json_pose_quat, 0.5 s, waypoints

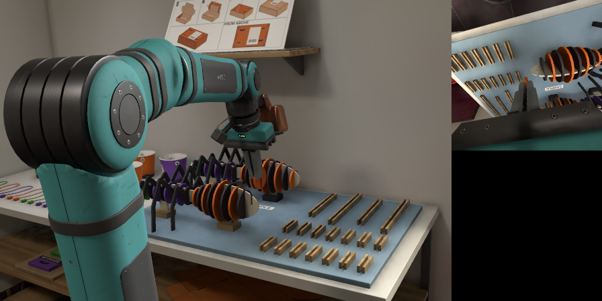R 565 123 175, 26 0 -97, -3 100 -1, 4. Camera -346 -433 475, 80 56 -22, 56 -83 -6
{"arm": {"position": [0.565, 0.123, 0.175], "rotation": [0.129, -0.017, 0.991, -0.003], "gripper": 0.004}}

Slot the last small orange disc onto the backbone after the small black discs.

{"arm": {"position": [0.570, 0.152, 0.163], "rotation": [0.130, -0.017, 0.991, 0.000], "gripper": 0.000}}
